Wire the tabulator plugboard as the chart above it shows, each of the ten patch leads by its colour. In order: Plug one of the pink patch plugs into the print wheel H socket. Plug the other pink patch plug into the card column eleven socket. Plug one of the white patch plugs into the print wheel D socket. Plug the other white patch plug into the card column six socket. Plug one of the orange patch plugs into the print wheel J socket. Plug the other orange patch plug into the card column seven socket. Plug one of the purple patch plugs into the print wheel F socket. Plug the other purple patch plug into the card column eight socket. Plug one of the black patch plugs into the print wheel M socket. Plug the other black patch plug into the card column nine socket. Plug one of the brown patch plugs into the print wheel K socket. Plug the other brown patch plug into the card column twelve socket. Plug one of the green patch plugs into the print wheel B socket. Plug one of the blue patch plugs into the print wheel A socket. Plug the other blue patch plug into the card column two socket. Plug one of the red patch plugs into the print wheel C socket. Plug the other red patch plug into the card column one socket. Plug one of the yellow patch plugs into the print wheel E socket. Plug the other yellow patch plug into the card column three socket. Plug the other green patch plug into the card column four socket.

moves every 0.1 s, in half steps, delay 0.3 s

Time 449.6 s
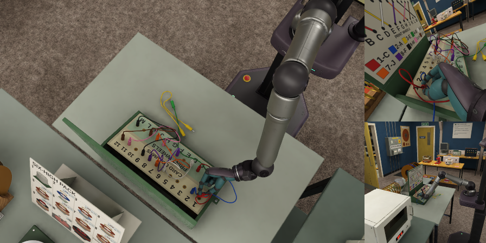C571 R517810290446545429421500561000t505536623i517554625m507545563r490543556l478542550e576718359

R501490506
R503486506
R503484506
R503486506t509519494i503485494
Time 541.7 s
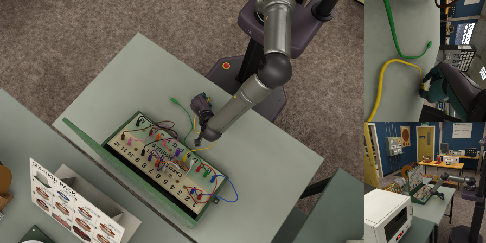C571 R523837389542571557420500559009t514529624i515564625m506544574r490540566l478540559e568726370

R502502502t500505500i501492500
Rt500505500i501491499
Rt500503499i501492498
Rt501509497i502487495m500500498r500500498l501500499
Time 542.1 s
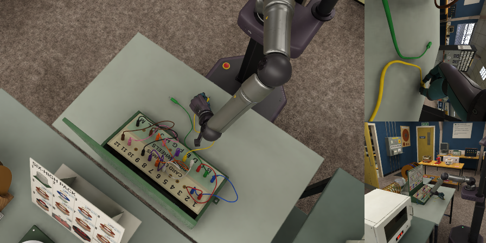C571 R523837389542571557420500559002t515536625i515561627m506544574r490540566l478540559e568726370

Rt502514495i503481493m500500497r500500497l501500497
Rt502516494i503480492m500500497
Rt502516494m500500497r500500497
Rm500500497r500500497l501500498
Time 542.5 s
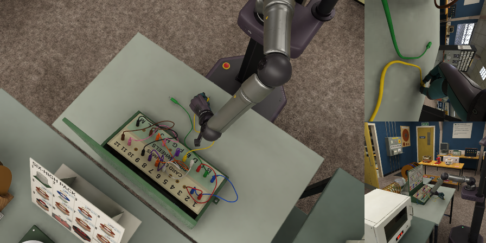C571 R523837389542570557420500559000t515537625i515559626m506544573r490540564l479540558e568726370

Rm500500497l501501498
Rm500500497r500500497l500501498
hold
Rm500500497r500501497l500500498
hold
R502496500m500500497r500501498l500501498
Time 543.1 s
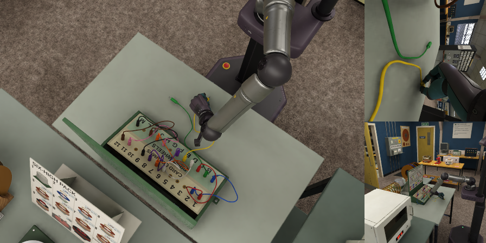C571 R523837389542570557420500559000t515537624i515559626m506544567r490540559l479541553e568726370

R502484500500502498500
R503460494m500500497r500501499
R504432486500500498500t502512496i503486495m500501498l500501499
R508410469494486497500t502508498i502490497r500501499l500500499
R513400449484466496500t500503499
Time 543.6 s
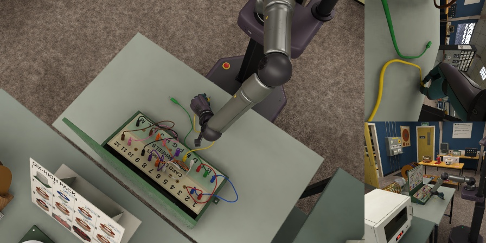C571 R523835388543570557420500560000t515537624i516558626m506545564r490541557l478542552e568724371

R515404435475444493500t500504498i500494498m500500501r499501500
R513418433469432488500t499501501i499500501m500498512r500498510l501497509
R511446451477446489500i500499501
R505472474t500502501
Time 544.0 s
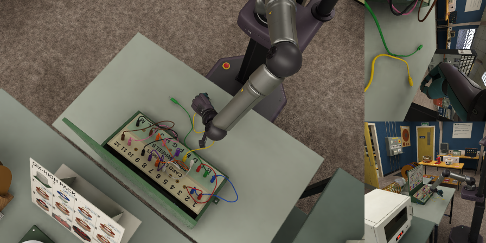C571 R524820381536573558412506547000t515541623i517552624m506545563r490542556l478542551e575710375

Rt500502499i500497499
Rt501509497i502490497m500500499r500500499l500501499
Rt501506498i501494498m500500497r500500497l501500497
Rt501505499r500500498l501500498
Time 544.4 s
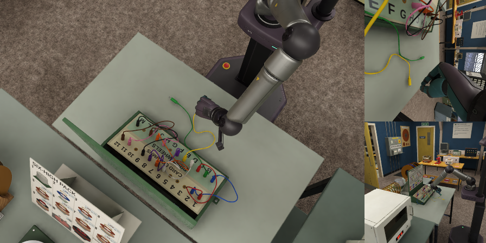C571 R525814375526578558404514524000t515540625i516552626m506543574r490540566l479539560e580700379

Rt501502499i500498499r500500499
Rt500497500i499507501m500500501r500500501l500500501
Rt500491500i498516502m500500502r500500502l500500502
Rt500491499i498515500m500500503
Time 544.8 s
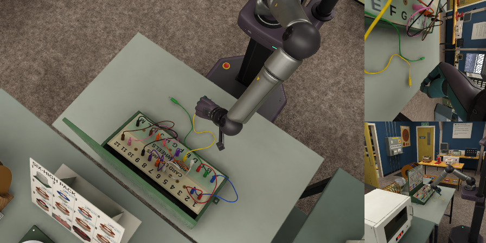C571 R525814375525578558404514524000t515539625i517549625m506543572r490540564l479539557e580700379

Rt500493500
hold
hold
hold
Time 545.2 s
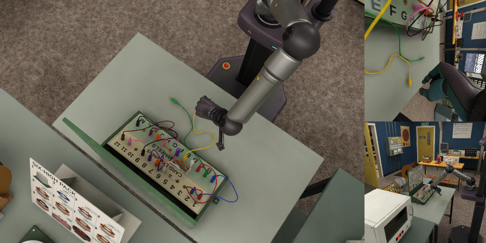C571 R525814375526578558404514524007t515530624i515562626m506543574r490540566l479539559e580700379

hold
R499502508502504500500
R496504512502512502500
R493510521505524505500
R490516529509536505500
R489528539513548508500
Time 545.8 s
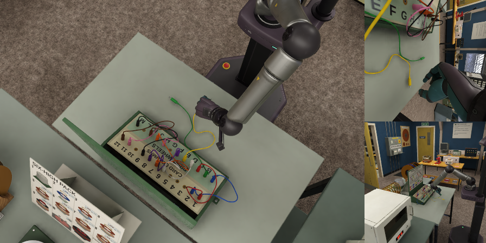C571 R525814375526577558404513525010t515529625i515564625m506543575r490540566l479539559e580700379

R488538545517556506500
R487552549517558506500
R488562545516554504500
R491568537512540504500
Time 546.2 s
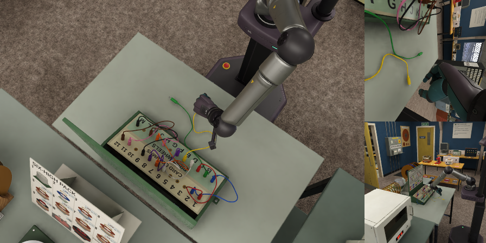C571 R524817379535575556411508545010t515529625i515564625m506543575r490540566l479539559e575707376

R494566527508524501500
R498552516504512501500
R499536510
R499520506
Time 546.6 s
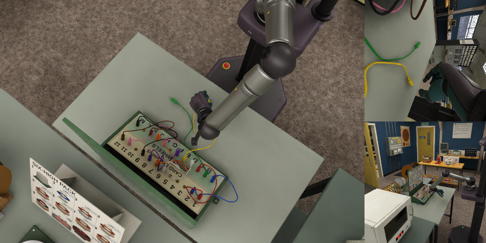C571 R523827386548572550427501569010t515529625i515564625m506543575r490540566l479539559e566720372

hold
hold
hold
hold
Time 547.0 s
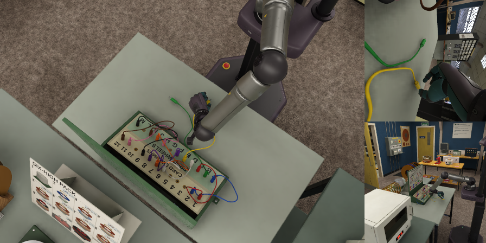C571 R523833387550571549430500571010t515529625i515564625m506543575r490540566l479539559e565724372

R500510502500498500500
R500518500498496502500
R500522500
R500518502
R500512502
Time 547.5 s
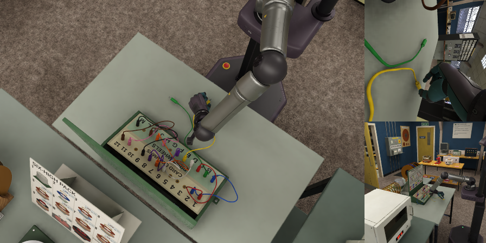C571 R523834387550571550429500571010t515529625i515564625m506543575r490540566l479539559e565725371

hold
hold
Rt500507500i500497501
hold
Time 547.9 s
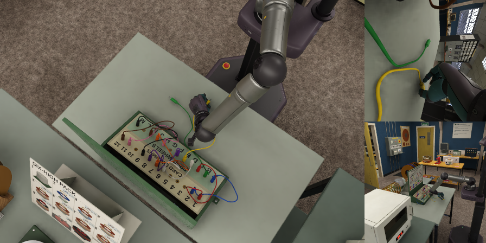C571 R523837387548572550428500570010t515529625i515564625m506543575r490540566l479539559e565727371

Rt501507499i501495500
R501500504t500506499i501492499
Rt500505500
Rt500501500i500496499
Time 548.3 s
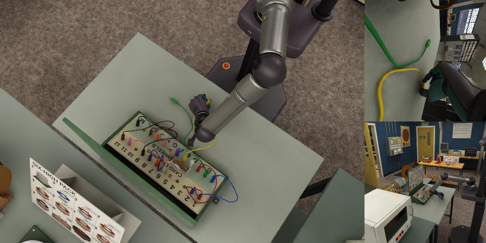C571 R523837387548572550428500570004t515534625i515563626m506543575r490540566l479539559e565727371

Rt501506497i501493497m500500498r500500499l500500499
Rt502511495i502488495m500500497r500500497l500500497
Rt502513495i502487495m500500497
Rt501508498i501492498m500500497r500500497l501500497
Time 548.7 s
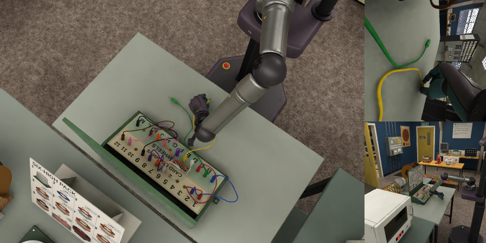C571 R523837387548572550428500570001t515536625i515560626m506543575r490540566l479539559e565727371

Rt501507498i501493498m500500497r500500497l501501498
Rt501508498i501492498m500500497l501501498
R500500502t501510497i502490497m500500497r500500497l500500498
Rt501511496i502489496m500500497l500500498
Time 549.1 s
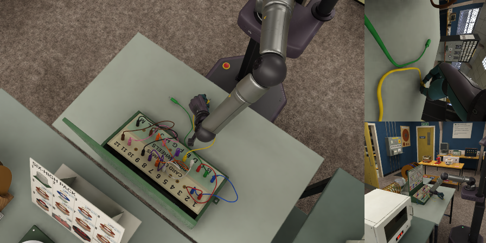C571 R523837387548572550428500570000t515536624i516559625m506544571r491540562l479539556e565727371

Rt501512496i502488496m500500497r500501497l500500498
R500494502500502500500m500500497l500501498
R500482502500502498500m500500497r499501498
R501458494t501510497i501490497m500500497r499501499l500501499
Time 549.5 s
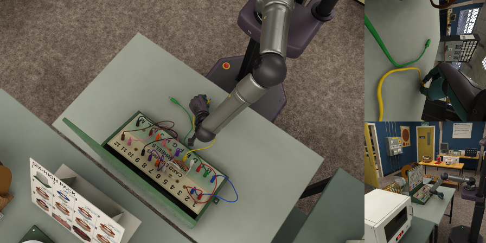C571 R523837387548572550428500570000t515537624i516559625m507544567r491540559l479540553e565727371

R504430484t501506498i501494498m500501498l500501499
R508408469494486499500t501505499i501495499m500501500r500502500l500501500
R513400451484464498500m500500502r500501501l500500501
R514404439474442495500
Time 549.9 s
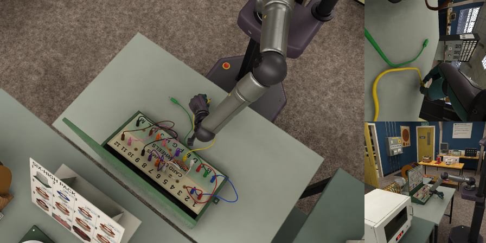C571 R523832386549572549429500570000t515537624i516559625m507544563r490541557l479541551e565723372

R515418433469426490500r500500501
R513432433465418487500
R511442433466414483500t501507498i501493498
R507448430468414484500t501508497i501491497
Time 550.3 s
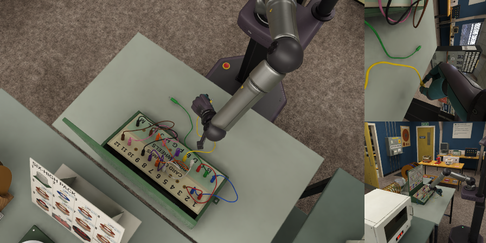C571 R525817377538576552413509549001t515536624i516560626m507544565r490542558l478541552e575706376

R506452426468412486500t500509497i501490497m500500499r500500499l500500499
R503454420465414489500t501510496i502489496m500501498r500501498l500501499
R500452411463416491500t501512496i502488496
R495454402458420496500
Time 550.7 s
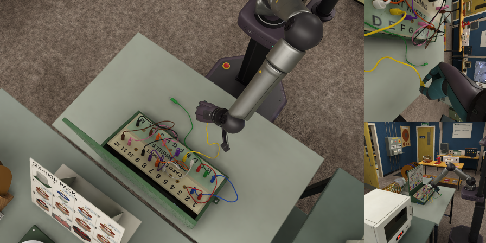C571 R525808365519584551403523499000t515537624i516559626m507544565r490542558l478541552e581691385

R488456395449428503500
R482460395439442506500
R475466398427456506500
R470476405417470501500
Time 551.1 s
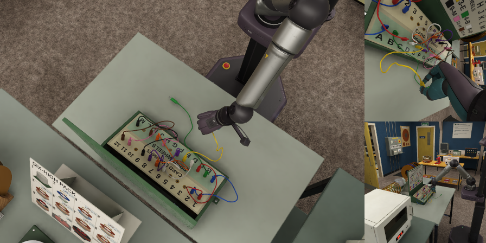C571 R524801348501593536415520451000t515537624i516559625m507545563r490543556l478542551e581681394

R467484415410482492500
R464492424409492484500e473544458
R459496432409500474500e446558450
R456504438411508468500e426572448
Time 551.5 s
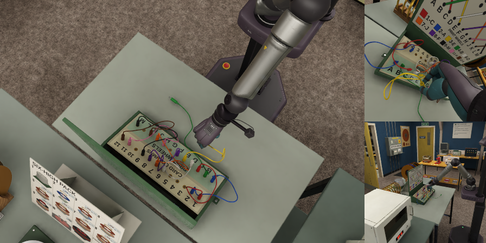C571 R520798330496600493428492431000t515537624i516559625m507545563r490543556l478542551e581681394

R453512441412516462500e416584446
R451522443417522461500
R449530443422524461500
R451538443436520467500
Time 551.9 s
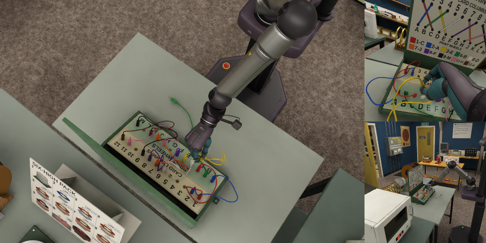C571 R514797316510584446424472442000t515537624i516559625m507545563r490543556l478542551e571691386

R455546445455514476500
R463546457474508484500
R475538472487504492500
R486526486i502487495
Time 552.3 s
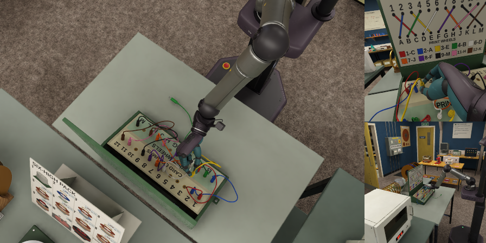C571 R506802305516555418413470462000t515537624i516559625m507545563r490543556l478542551e558708379

Rt501508498i502491497m500500499
Rt500505499i501494498m500499500
Rm500499501r500499501l501499501
Rm500499502
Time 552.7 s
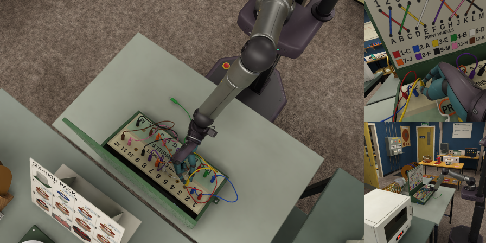C571 R503807301516550415411470465001t515536624i516559625m507545563r490543556l478542551e554715377

Rm500500502r500499502
R499500504
R499502506
R499506508
R499508506
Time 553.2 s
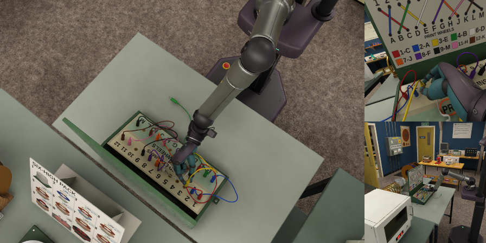C571 R503808301516550415411470466001t514535625i516559625m507544565r490542558l479541552e554716377

R499508504
R498508502
R496510499
R494510497
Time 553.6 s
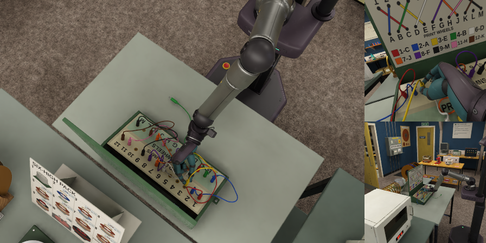C571 R503809301516550415411470466001t514535625i516559625m507544565r490542558l479541552e554717377

R494508497
hold
hold
Rt501507498i501494498m500500501l500500501
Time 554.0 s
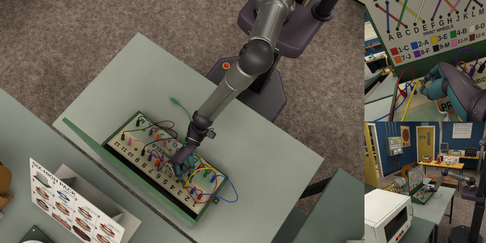C571 R502811300516550415411470466001t515535625i516559625m507544565r490542558l479541552e553719377

R500502500t501509497i501492498
Rt501510497i501491498m500500499r499501499l500500499
Rt501511497i502490497m500500498r499501498
R500500502t501512496i502488496l500501498
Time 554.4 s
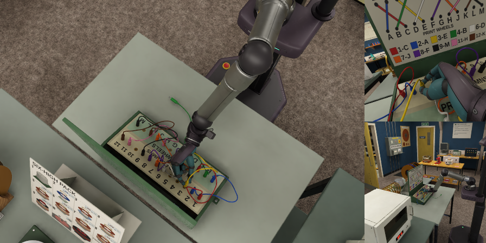C571 R502811300516550415411470466001t515536624i516558625m507544566r490542558l478541553e553719377

Rt501515495i502485495m500501498
R498500502t501516494i502485494r500500499
R498502500t501517494
R498506500500500502500i503484494
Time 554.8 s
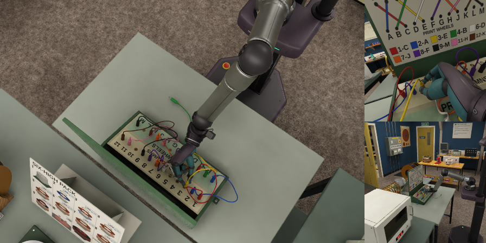C571 R502811300516550415411470466000t516536624i516558625m507545564r489543557l478542551e553719377

R500510500499500504500
R500512500497500506500
R500512498497502506500
R498508500
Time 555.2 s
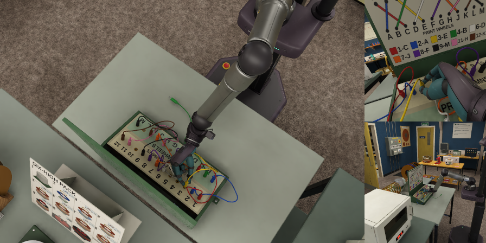C571 R502811300516550415411469466000t516536624i516558625m507545563r490543556l478542551e553720377

hold
hold
R500506500
hold
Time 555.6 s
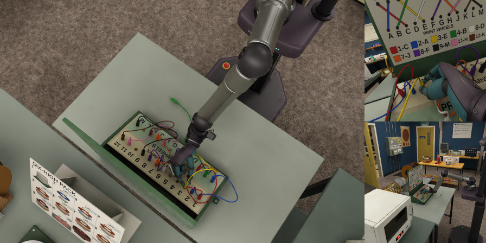C571 R502812300514549414412467467000t517536624i517558625m507545563r490543556l478542551e553722376

hold
R500508500500500502500t500519493i502482493
Rt501523491i503479491
R500512500499500504500i504478491e507518493
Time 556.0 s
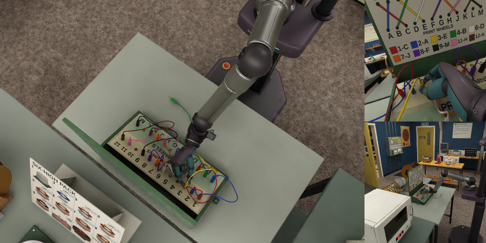C571 R502812300514549414412467467000t517536624i517558625m507545563r490543556l478542551e553722376

R500514500499500504500
R500516498499502506500
R500520498499502506500
R502522498499502506500
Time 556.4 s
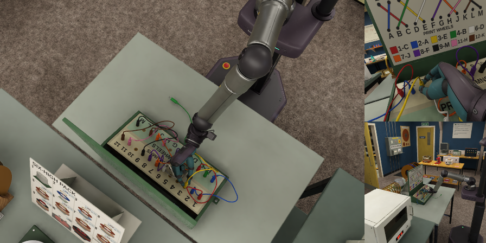C571 R501813300513548413412464467000t518537624i516558625m507545563r490543556l478542551e554723375

R502522498499500506500
hold
R505506493498500502500t499513495i503486494
Rt499513495i503485493
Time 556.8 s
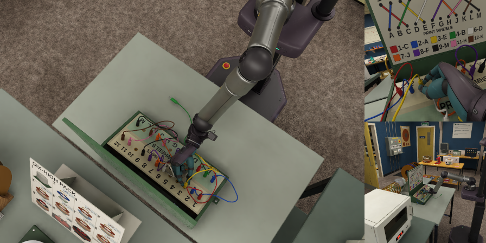C571 R501815301510548413413461469000t519543623i516553624m507545563r490543556l478542551e554726374

Rt497497502i499502501m499498512r500498510l501497509
Rt497498502i498503501
Rt497499502
Rt499499501i500499500
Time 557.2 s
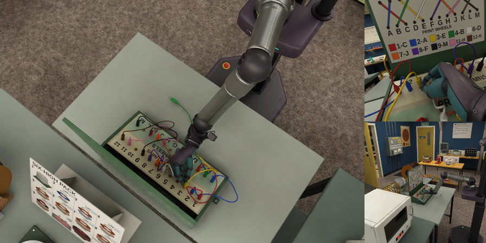C571 R500816301509548413413460469000t518544623i517554625m507544565r490542558l478541553e554727374

Rt500506498i501492498m500500499r500500499l500500499
Rm500500498
R503494492503496494500t501501498i501496498
R503490490504496488500t501494500i500503500m500500501r500500501
R503490492504496488500t500489500i499507500l500500501
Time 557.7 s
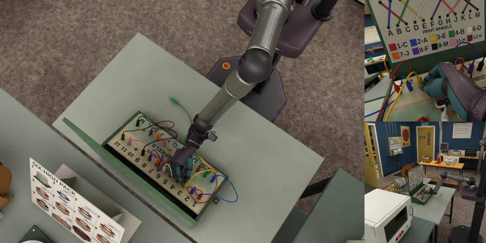C571 R501816300509548413413460469000t515543624i516555626m506543573r490541565l478539559e554727374

R505488495t501489501i499508501
R504490497t501491501i499507500
R502488502500500498500t500497500i499503500
R503480506503500494500i500501500
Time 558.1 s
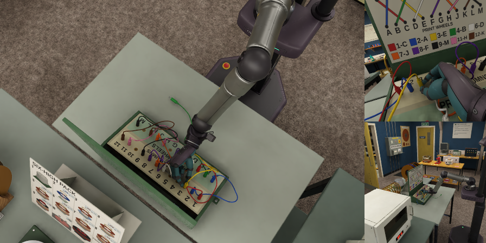C571 R501815299513549414412466467004t515533624i516561625m506543574r490540566l478539559e553725375

R507470509503498492500t500501500
R507464509503498492500l501500500
R507468511
hold
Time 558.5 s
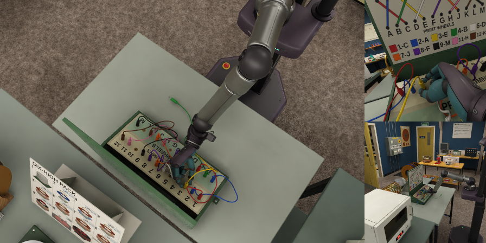C571 R502812299515550414411468466008t515530624i515563625m506543574r490541566l478539559e554721376

R503488506
hold
hold
R500498502
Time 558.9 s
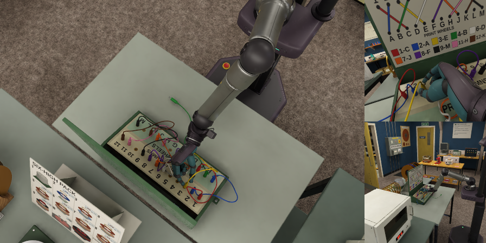C571 R503809300516550415411470466008t515530624i515563626m506543574r490541566l479539559e554717377

hold
Rt500503499i500497499
R500498500t501507498i501493498m500500498r500500498l500501498
Rt500505500i500496500m500501500r500499500l500501500
Rt500502501m500500501r500500501l500500501
Rt499501501i500499501m500500501r500500501
Rt499503500i500496500
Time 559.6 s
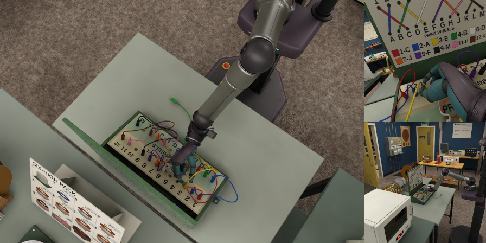C571 R503808300516550415411470465001t516535623i516559624m506543573r490541565l479539558e554717377

R500498502t500505500
Rt500505500i500495500
Rt500503499i500497499
Rt501509497i502491497m500500497r500500498l500500498
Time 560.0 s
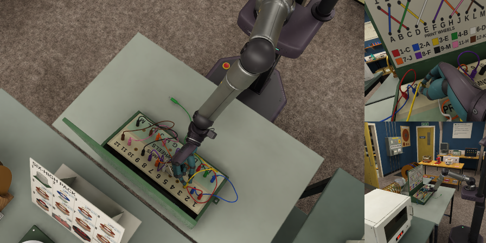C571 R503808300516550415411470465000t515537624i516557625m506544574r490540566l479539560e554717377

R500500502t501510497i502489497r500500497l501500497
R497504504500500502500m500500497
R497510504497500506500m500500497r500500497l501501497
R497516504497502508500m500500497r500500497
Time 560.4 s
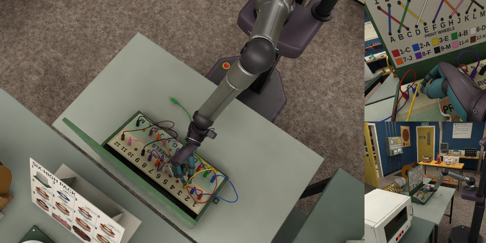C571 R503808300516550415411470465000t515538624i516555626m506544573r490540565l478539559e554717377

R498522502495502509500t500511497m500500497l500500498
R498526502496502512500m500500497r500500497l500500498
R498530500496502512500e510544483
R498534500496504512500t497510497m500500497r500501498l500501498e512544483
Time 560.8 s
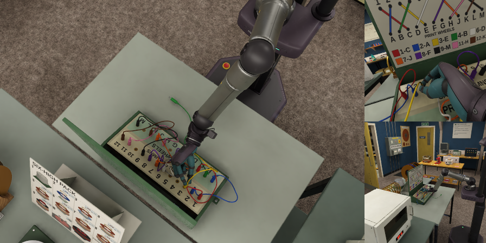C571 R503809300515549414412467466000t517538625i517555626m506544569r490540561l479540555e554719376

R500534498499504510500e508538487
Re505530491
Rm500501500r500501499
R501524496
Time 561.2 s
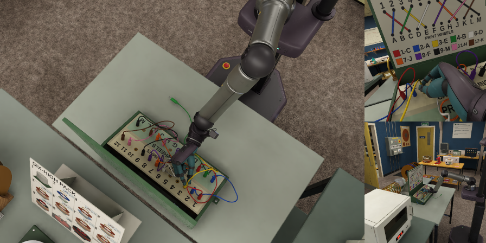C571 R502810300510546412414459469000t520539625i517555627m506544565r490541559l478540553e556724374

R501524496504500499500
hold
R501520496504500497500
R501504496507498491500
